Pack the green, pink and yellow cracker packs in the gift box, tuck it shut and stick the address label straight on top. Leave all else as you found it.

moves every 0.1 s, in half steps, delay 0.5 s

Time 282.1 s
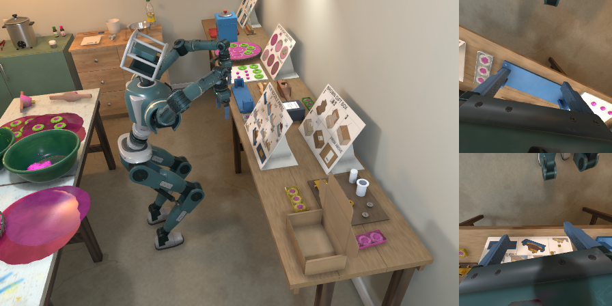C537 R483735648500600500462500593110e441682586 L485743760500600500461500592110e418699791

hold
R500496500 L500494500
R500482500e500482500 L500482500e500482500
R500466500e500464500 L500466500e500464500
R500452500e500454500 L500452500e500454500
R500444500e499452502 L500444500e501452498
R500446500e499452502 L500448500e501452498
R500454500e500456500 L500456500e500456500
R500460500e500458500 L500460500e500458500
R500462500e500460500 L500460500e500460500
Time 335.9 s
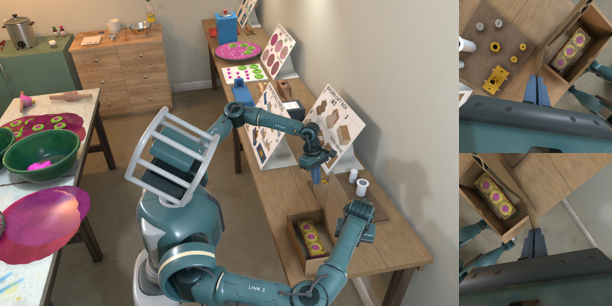C537 R589741442511596524592500460002e542701366 L576741515518597482428501431002e499681558

R487500529501580502500 L498500470499420502500e524482460
R494500529500576500500 L502502470498422501500
R497500526500568500500 L503502474498430501500
R501502516500548500500 L504502484500452500500
R501500504500524500537 L503502497500476500537
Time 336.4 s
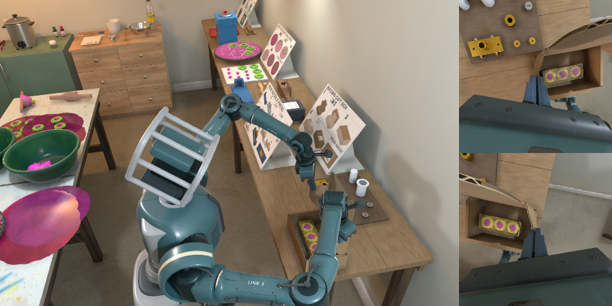C537 R583741448524596511543500410002e543695372 L573741507526597498491500400002e499671551

R503500489500488500500 L499502513500512500500
R504500478501454502535 L496500522498544501536
R506500471501430502500 L496500528500570500500
R510500468500418500519 L497498534500582500519
R512494468500420500500 L500492535500580500500
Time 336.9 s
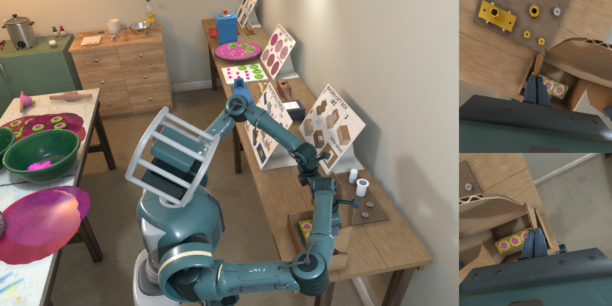C537 R582741454526596499496500400005e545692382 L574741501525596510538500408005e504667541

R512484469501428502507 L501484533500572500508e480526539
R511472474502440501500 L502474529499558498500
R510466476506452498508 L501466525497548497508
R512468478513456496500 L506466527491544492500
R519476478521454494508 L511474530484546488508
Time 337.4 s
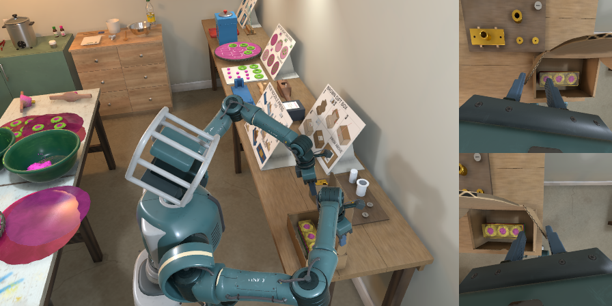C537 R584741447523597513552500415042e543696370 L573741508526597495481500402042e499675555

R526486476527450492500 L518484532477550484500
R531492477533446491500 L521492531471554479500
R530502481537444490500 L523502529471556477500
R527512486539444491500 L521512523471556477500
R526522490537446491500 L522520519471554477500
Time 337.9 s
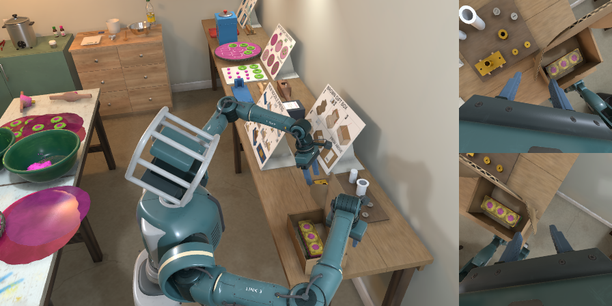C537 R587733440515594531585503448064e540699361 L574733516525594477439497421065e493681562

R523526493533450491500 L518526513471550479500
R516520498527460492500 L515522508479540483500
R510514497517474495500 L510514505487528489500
R504506499509486495500 L505506503
L501502502498504499500
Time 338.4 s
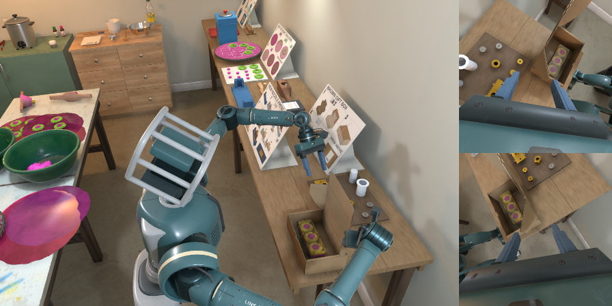C537 R595734435499578562600505495064e538710355 L579734523521579442408496460065e494696568

R498500501500500500500
hold
hold
R499506513504500501500 L502506487496500499500
R496512530509502504500 L504514472489502499500e505508496
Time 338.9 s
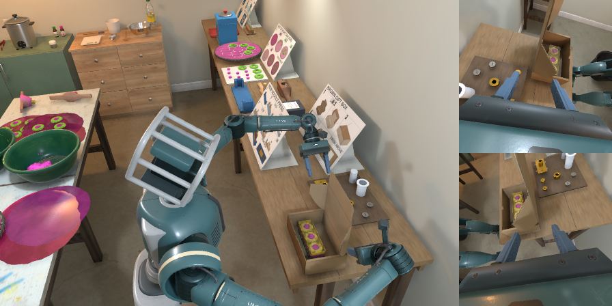C537 R597737435488569571599499517064e540716359 L581738524514569429402500481065e499702565

R491520548516502504500 L506522455483504499500
R485522556522502504500 L505524445479504498500
R477520557522500504500 L497520440479502498500
R474516553522500504493 L494518441479500498493
R476512555520500503500e497524503 L494510443480500497500
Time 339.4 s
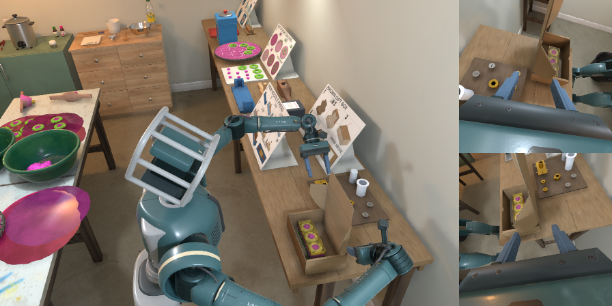C537 R597739438488567573599500516064e540717359 L582739521513567427402500482065e500703565

R482510555515502502484e501520510 L499510444484500496479
R489508555511500501500e507516523 L505508446489500497500
R493508550506500500485 L508508450493500498469
R498506544 L513506457
R501506539500500500488 L512506461500498500475
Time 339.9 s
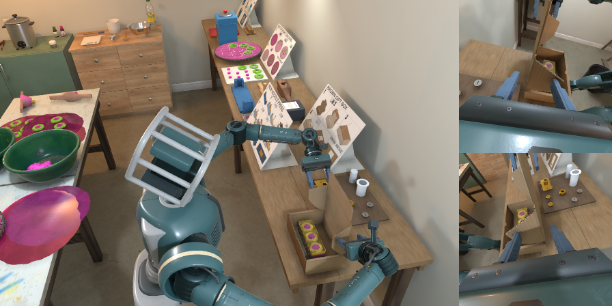C537 R591743452486552584599501516057e539726360 L581744507513552416401499484065e500711564

R505504532 L511504472
R505504524500500500490 L507502479
R506502515 L502504487
R506500507 L500502492
hold
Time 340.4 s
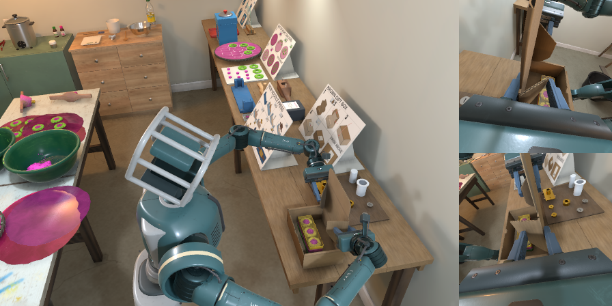C537 R590745464486547587599500516026e541728367 L584745495514547413401500484037e504713561

hold
R502500499
R502500499500502500492
R502500499501502502492 L500502500500500500500
R500500500501500502494
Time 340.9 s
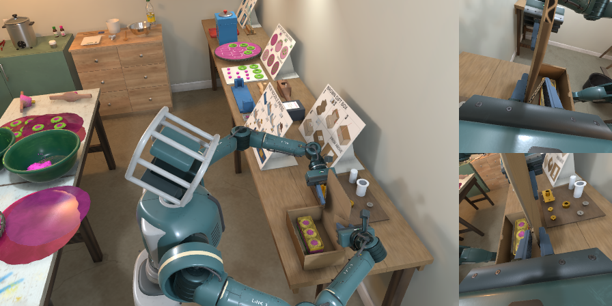C537 R591745467485547587599501516016e542728370 L585746492515547413401500483031e505714560

hold
hold
hold
hold
hold
hold
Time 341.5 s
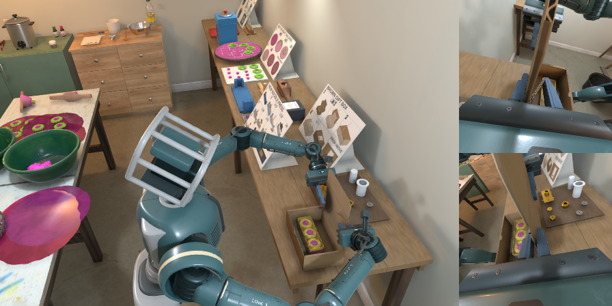C537 R591745467486547587599501516008e542728370 L585746492514547413401499484031e505714560

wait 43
R494502500502500493500 L496502499500500494500
R487502499502500485500 L489504497502500485500
R476506496504500472500 L478506496504500472500
R470508496506500463500 L470510496507500460500e455506538
R465514495506500457500 L465514493508500454500e447510540
R463518496507500452500 L465516493507500452500e448516536
R463522496507500450500 L465520493507500450500e449520531
R465526495505500453500 L467522495507498450500e449524527
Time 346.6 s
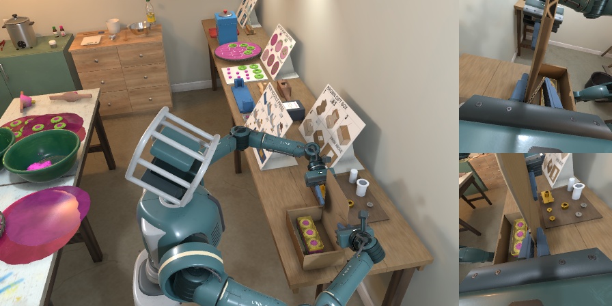C537 R590745467489547588598493516008e540730366 L583746492518547413402507484031e501714563

R470526496505500459500 L470520504506498457500
R476524496505498467500 L473514520507500465503
R485518498502498479500 L473504545504500478500
R493512496501500489500 L473494566503500489504
L473486579501500496500
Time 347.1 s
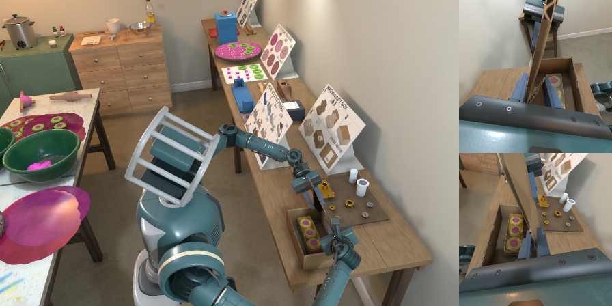C537 R581748465509541591586451513008e532735353 L574750490537541416413548486031e487718572

R498508499 L474480578
L481468566505502505500
L489452543513504511491
L502428516523506516500
L512414490530506518486
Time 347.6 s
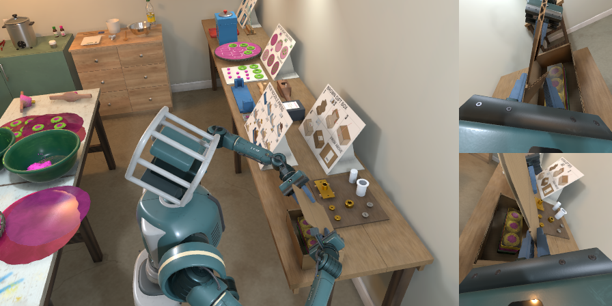C537 R576751465517534592573432511007e528738349 L566751500546535418427567488035e473721578

L513416465533506522500
L509436443533506522493e579436469
L500462419533506522500
L494482398533506522496
L486496387531508520500
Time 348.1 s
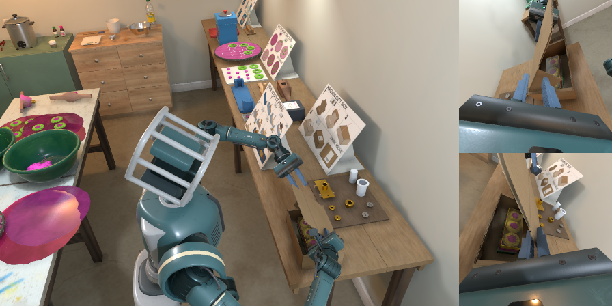C537 R576751465518534592573432511007e528738349 L563738512540548422421562498021e472713579

L483504390530506518495
L479512410525504514500
L475518434517502510500
L470526461
L467532480502498499500e493498506
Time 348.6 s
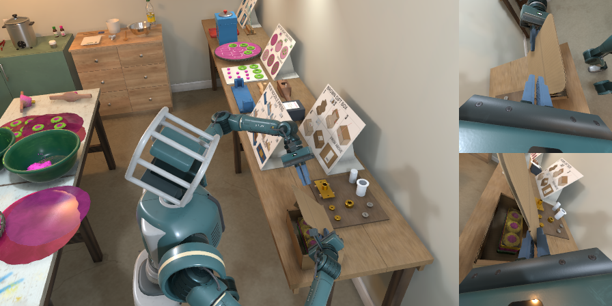C537 R576751465517534592573432511007e528738349 L564726492524575439412543519002e494698568

L471536494499494496500e482500518
L476536496498494494500e484506517
L485540498498494494500
L491544498498494494500
L498546501500494494500
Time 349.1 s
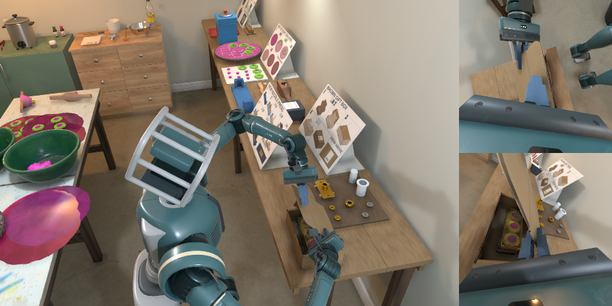C537 R576751465517534593573432511007e528738349 L558731474515586451409531527000e503692559

L504544501500494494500
L511542503498492494500
L515538502498492494500
L518532503500492494500
L520528503500494494500
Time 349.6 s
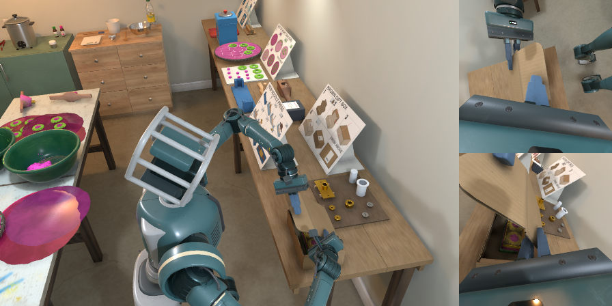C537 R576753465517535592573432512008e528738349 L553740473523584451409537521000e500694563

R498500501501500502500 L522528504498494494500
R496502501501500498500 L522528504498494494500
R492506500504500491500 L516530504499494496500
R487512499504500484500 L507534502
R485516498504500478500 L499540502
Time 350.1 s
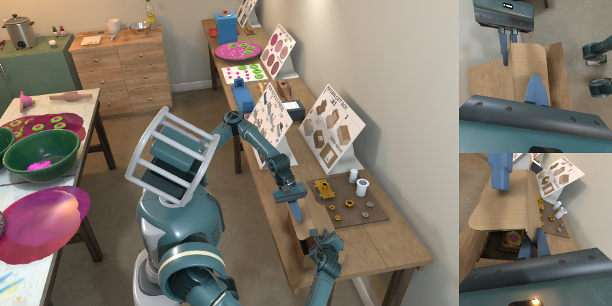C537 R576752465518535592573432512008e528737349 L556748474531582453411542515000e500698563

R483520499505498474500 L494542502e501510502
R483522499506498471500 L492542500502498499500
R483522499505498474500 L494536500
R487518498503498480500 L498530501
R489514499502498487500 L501520502
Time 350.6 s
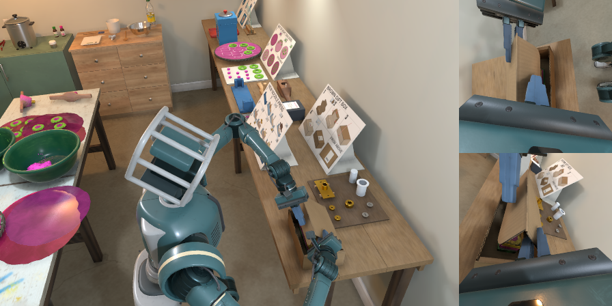C537 R575753465520533592567427511008e527739348 L559754474536580453412546512000e500700564

R494510500 L502512501
hold
hold
L498482507501502502500
L491458511501506502500
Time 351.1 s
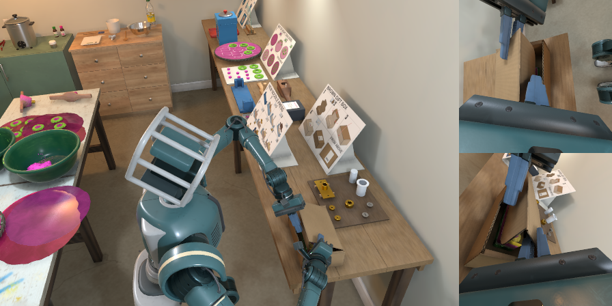C537 R572758464528522594546411507008e522744345 L556763474536581453412546511000e501704564

L486428516500510500500
L487414520500510500500
L509430518501508502500
L537458512
L556490507501504502500e524494481
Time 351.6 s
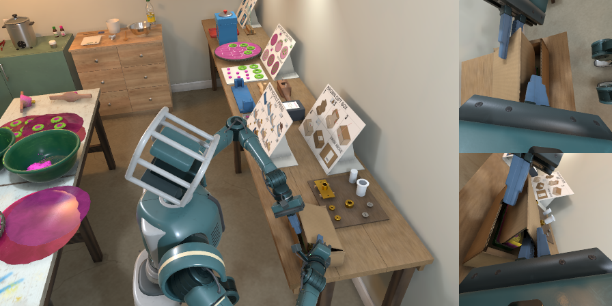C537 R572758464528520594544410506007e522745346 L555762474535581453411545512000e499702565

L558512506
L545528506501502502500
L528532502501502502500
L511526501
R498510499498500501519 L500516500
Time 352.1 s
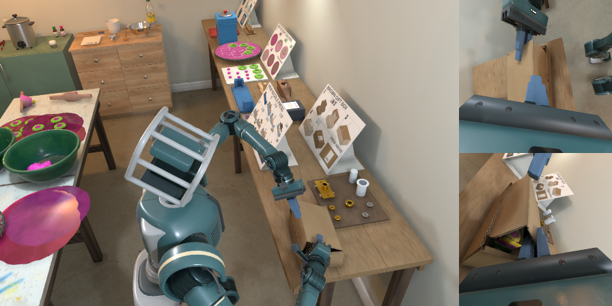C537 R572758464528520594544411506007e521745345 L558746478531582451412544518000e498698565

L496508501
hold
R502500499
R501498498
R498496486
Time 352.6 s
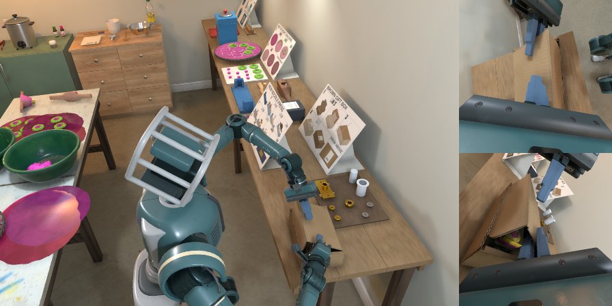C537 R572758464528520594544411506008e521745345 L566752479529582451412543520000e501701563

R492494471
R483488449
R478482431
R476482424
R477482427
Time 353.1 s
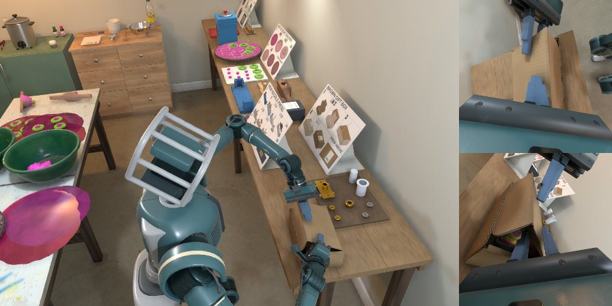C537 R571759464527521594545411507027e521745345 L565753479529582451412543520000e501701563

R482486443
R487490460
R492496479
hold
hold
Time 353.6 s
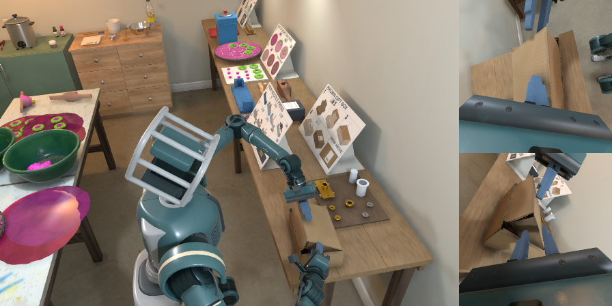C537 R567755448528521594545411507026e508741332 L565753479529582451412543520000e501701563

hold
hold
L498506501
L496510499
L491520498
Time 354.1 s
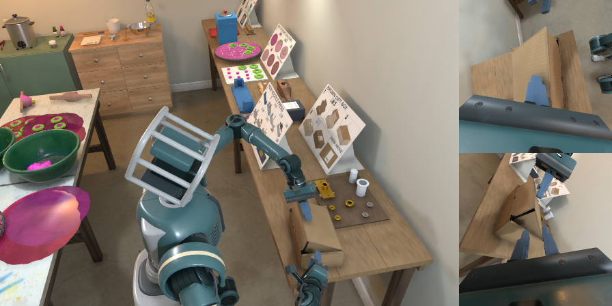C537 R564753440528521594545411507026e504739328 L565753479529582451412543520000e501701563

L489524499
L489530499
L489534499
L489536499
L491536498
L494532500
L496528499
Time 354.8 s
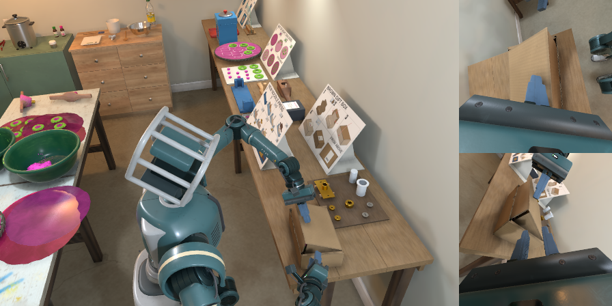C537 R564753441528521594545411507026e504739328 L564757479529582451412543520000e500703564

L498520499
L499514498
L500506500
hold
L500504500
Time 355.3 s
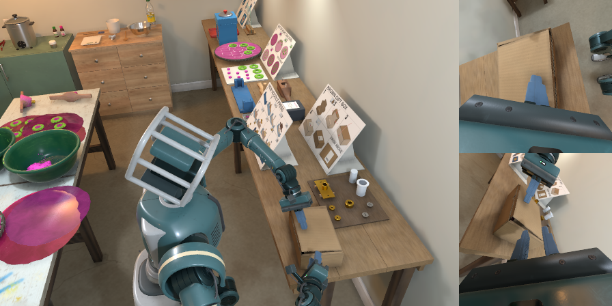C537 R564753441528521594545411507026e504739328 L561765479529582451412543520000e500707564

hold
R502498499 L500502500
R505490496495498505500 L500492500
R510478491491498513500 L499478502499496502510e495484504
R515456479484498523500 L498460513490486507509e481480514
R520436467476498532500 L493450525477474515521
R522418452469502538500 L489452541465458524500
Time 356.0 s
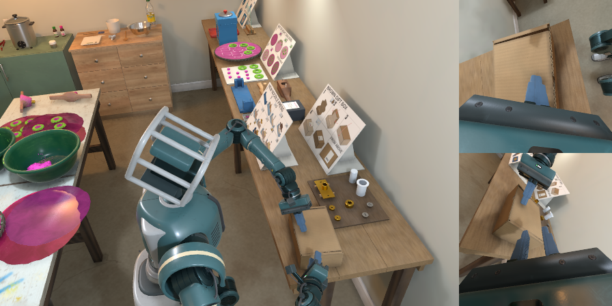C537 R564753441528521594545411507026e504739328 L561767479529582451412543520000e501707564

R518410441463506540500 L486458554455446532532
R510406426462512540500e526432503 L485460558450440535500
R505404415461518538500 L485460563448438538500
R498406407460524534500 L485456565448440536500
R493412402463528531500 L486454566448440536500
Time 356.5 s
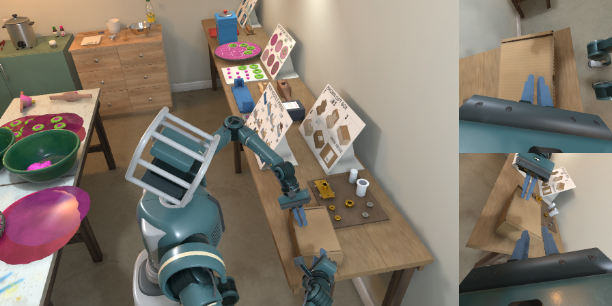C537 R568743435520539590560422520026e510727327 L560759482530579446407537503008e493705569

R490418401468532528500 L487450564449442533500
R487426404474532524500 L488452560453448532500
R489446424480526516500 L493460548462460526500
R492466450486518510500 L495472533473472516500
R497484476493510506500 L498486515488486508500
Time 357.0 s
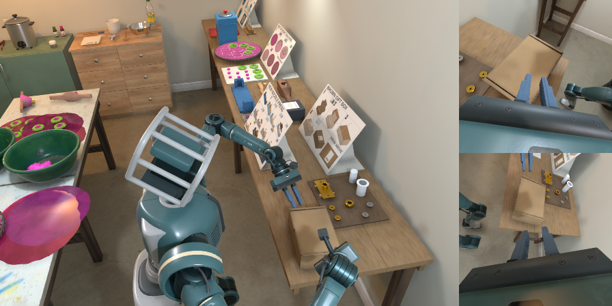C537 R570718414514572568585456529026e515711329 L556748498541561433417495445028e470708580

L499496504
R500502500
hold
hold
hold
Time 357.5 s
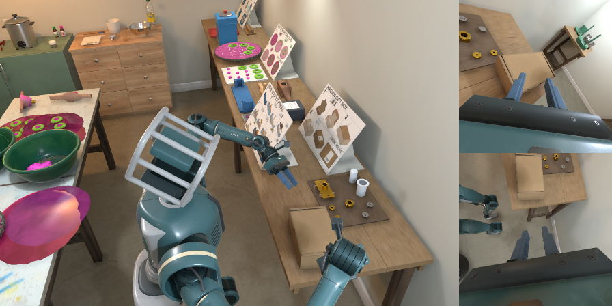C537 R567703395515585550596475515026e515705329 L553738511555549432448457426040e456709582

hold
B500502501
B501506502
B502509503
B503512504
B503515505
B503518505
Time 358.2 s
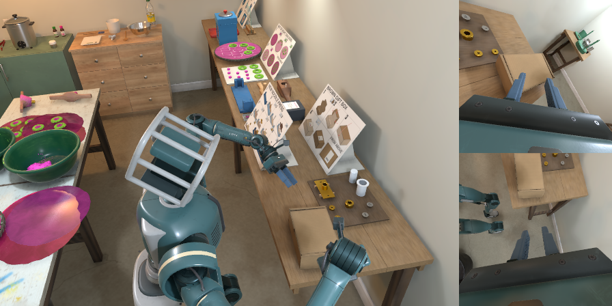C537 R567703395515585550596475514026e515705329 L554738511555549432448457426040e456709582

B504520506
B505522507
B505525508
B505527509
B506530510
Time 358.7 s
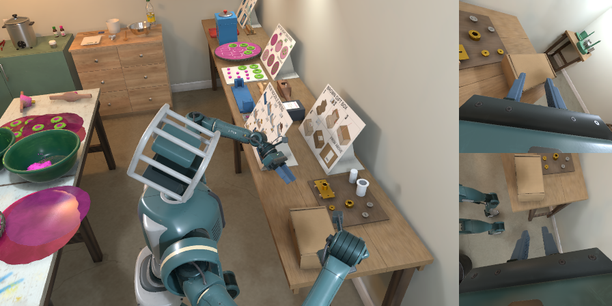C537 R568703402514585550596475516026e517705337 L553738518556549433449457426040e455709589

B506532510
B507534510
B507535511
B507537512
B507538513
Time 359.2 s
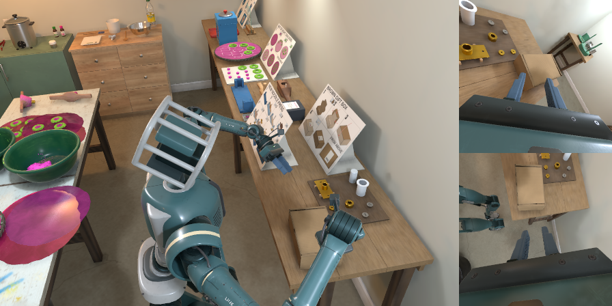C537 R569703419513585551595475518026e521705353 L551738534558549435451457424040e451709603

B508539513
B508540513
B508541513
B508541513
B508541513
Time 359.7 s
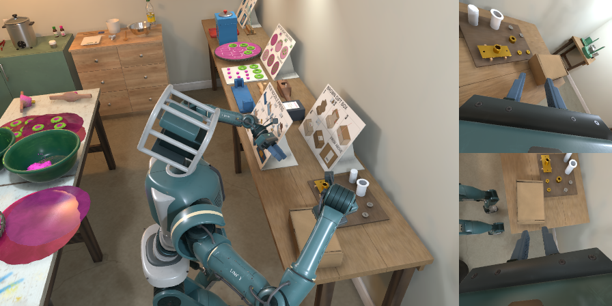C537 R571703442511585551594475522026e525705375 L548738557560549437454457422040e444709622

B508541513
B508541513
B508541513
B507540513
B507539513
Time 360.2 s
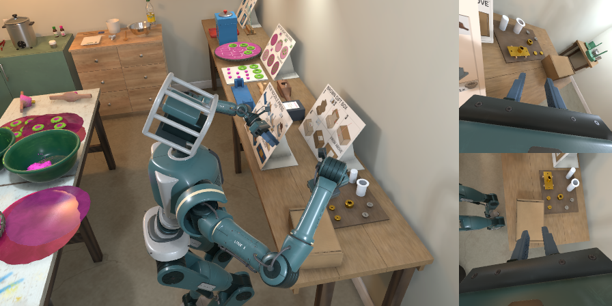C537 R571703470508585551593475527026e528705400 L542738583563549440458457420040e436709643

B507538512
B507537511
B507535511
B507533511
B506532510
